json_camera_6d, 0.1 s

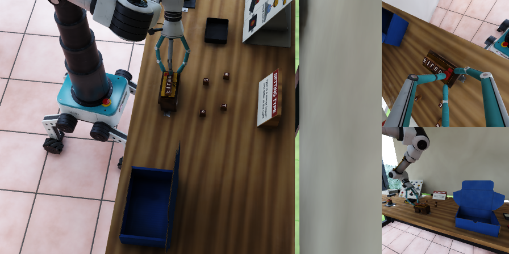R -72 -201 1799, -5 83 55, 8 -55 83, 32, tips 0 -5 197, 27 17 200, -27 16 200. Base. Camera 1568, 2 -49 -87
{"arm": {"position": [-0.072, -0.201, 1.799], "rotation": [-0.995, -0.090, 0.038, 0.081, -0.546, 0.834], "gripper": 0.032, "thumb": [0.000, -0.005, 0.197], "index": [0.027, 0.017, 0.200], "middle": [-0.027, 0.016, 0.200]}, "base": [0.000, 0.000, 0.000]}

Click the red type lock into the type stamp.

{"arm": {"position": [-0.073, -0.203, 1.800], "rotation": [-0.995, -0.091, 0.033, 0.079, -0.568, 0.819], "gripper": 0.034, "thumb": [0.000, 0.007, 0.197], "index": [0.026, 0.015, 0.200], "middle": [-0.027, 0.016, 0.200]}, "base": [0.000, 0.000, 0.000]}
